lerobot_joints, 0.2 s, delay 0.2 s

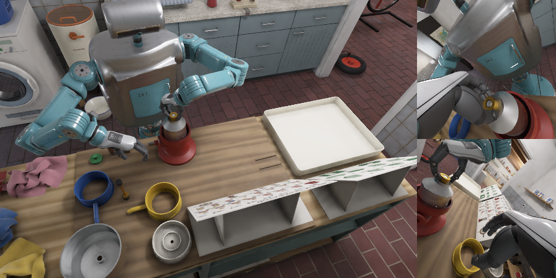R joints 72 54 -33 114 90 -79 -4, 497 -201 1055, 10 14 -99, 57 81 17, 58, tips 15 11 124, 24 83 125, 6 84 126. L joints 104 16 -74 90 129 -95 -67, 381 7 1053, 0 0 -100, 86 50 0, 30, tips 15 -23 124, 24 -68 125, 6 -67 125. Torso joints 238. Base. Camera 1018 -246 1767, -51 35 -79, 52 85 4
{"right_j1.pos": 72.2, "right_j2.pos": 54.4, "right_j3.pos": -33.4, "right_j4.pos": 113.7, "right_j5.pos": 90.3, "right_j6.pos": -79.3, "right_j7.pos": -4.0, "right_grip.pos": 60, "right_thumb_x.pos": 14.9, "right_thumb_y.pos": 10.5, "right_thumb_z.pos": 124.5, "right_index_x.pos": 24.0, "right_index_y.pos": 83.0, "right_index_z.pos": 125.5, "right_middle_x.pos": 6.3, "right_middle_y.pos": 83.7, "right_middle_z.pos": 125.6, "left_j1.pos": 104.5, "left_j2.pos": 15.9, "left_j3.pos": -73.7, "left_j4.pos": 89.9, "left_j5.pos": 129.4, "left_j6.pos": -94.8, "left_j7.pos": -67.5, "left_grip.pos": 31, "left_thumb_x.pos": 14.9, "left_thumb_y.pos": -22.9, "left_thumb_z.pos": 124.3, "left_index_x.pos": 23.9, "left_index_y.pos": -68.3, "left_index_z.pos": 125.1, "left_middle_x.pos": 6.4, "left_middle_y.pos": -66.8, "left_middle_z.pos": 125.2, "t1.pos": 238.4, "forward.pos": 0.0, "left.pos": 0.0, "turn_left.pos": 0.0}

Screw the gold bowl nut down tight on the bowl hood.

{"right_j1.pos": 72.3, "right_j2.pos": 54.3, "right_j3.pos": -33.4, "right_j4.pos": 113.7, "right_j5.pos": 90.3, "right_j6.pos": -79.3, "right_j7.pos": -3.9, "right_grip.pos": 61, "right_thumb_x.pos": 15.0, "right_thumb_y.pos": 10.3, "right_thumb_z.pos": 124.4, "right_index_x.pos": 24.0, "right_index_y.pos": 83.2, "right_index_z.pos": 125.5, "right_middle_x.pos": 6.2, "right_middle_y.pos": 83.9, "right_middle_z.pos": 125.7, "left_j1.pos": 104.4, "left_j2.pos": 17.7, "left_j3.pos": -73.7, "left_j4.pos": 92.1, "left_j5.pos": 128.5, "left_j6.pos": -91.7, "left_j7.pos": -63.3, "left_grip.pos": 12, "left_thumb_x.pos": 15.2, "left_thumb_y.pos": -33.1, "left_thumb_z.pos": 122.1, "left_index_x.pos": 22.9, "left_index_y.pos": -63.9, "left_index_z.pos": 124.1, "left_middle_x.pos": 6.4, "left_middle_y.pos": -62.6, "left_middle_z.pos": 123.9, "t1.pos": 238.4, "forward.pos": -0.1, "left.pos": 0.0, "turn_left.pos": 0.0}
